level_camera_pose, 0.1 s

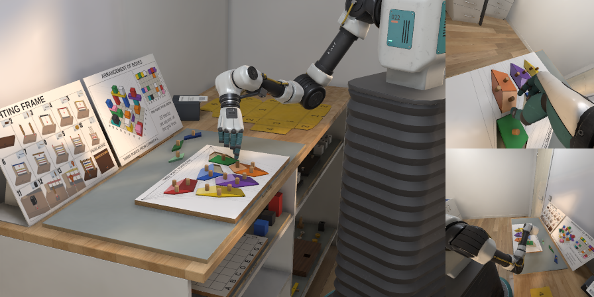R 41 633 1687, -1 100 -5, 5 -5 -100, 17, tips 15 24 124, 15 70 125, 7 43 68, -10 40 61, -22 39 56. Base. Camera 1567, 0 34 94, 100 0 0
R510658672499600495505495400017t500500500i500500500m500500500r500500500l500500500 B500500500

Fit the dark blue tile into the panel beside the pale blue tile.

R506657681499600496500496400017m500498503r500500502l501500502
